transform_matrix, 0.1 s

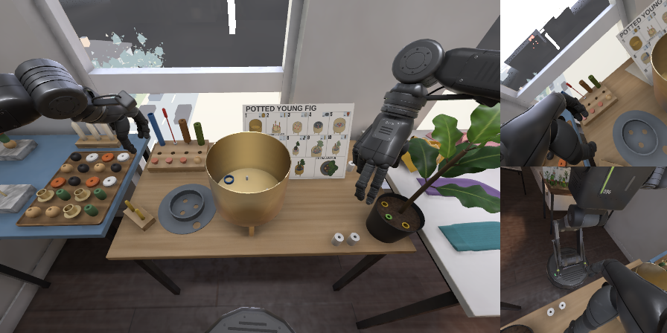R 382 -261 332, -4 -28 -96, -69 70 -17, 96, tips 15 -12 123, 24 105 125, 6 106 125, -10 40 66, -21 39 60. L 490 322 322, -1 0 -100, -100 1 1, 46, tips 15 -17 124, 24 -77 126, 7 -77 126, -10 -40 66, -22 -39 59. Base. Head 3 46. Camera 85 5 684, 67 4 -74, 5 -100 0
right matrix: -0.720 -0.693 -0.044 0.382 -0.657 0.700 -0.279 -0.261 0.224 -0.172 -0.959 0.332; gripper: 0.096; thumb: 0.015 -0.012 0.123; index: 0.024 0.105 0.125; middle: 0.006 0.106 0.125; ring: -0.010 0.040 0.066; little: -0.021 0.039 0.060
left matrix: -0.014 -1.000 -0.010 0.490 -1.000 0.014 -0.001 0.322 0.001 0.010 -1.000 0.322; gripper: 0.046; thumb: 0.015 -0.017 0.124; index: 0.024 -0.077 0.126; middle: 0.007 -0.077 0.126; ring: -0.010 -0.040 0.066; little: -0.022 -0.039 0.059
base: 0.000 0.000 0.000
head: 0.052 0.803

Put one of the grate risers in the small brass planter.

right matrix: -0.720 -0.693 -0.043 0.383 -0.657 0.700 -0.280 -0.261 0.224 -0.173 -0.959 0.330; thumb: 0.015 -0.010 0.124; index: 0.024 0.103 0.125; middle: 0.006 0.104 0.125; ring: -0.010 0.041 0.066; little: -0.021 0.039 0.061
left matrix: -0.014 -1.000 -0.009 0.490 -1.000 0.014 -0.001 0.322 0.002 0.009 -1.000 0.323; gripper: 0.045; little: -0.021 -0.039 0.059
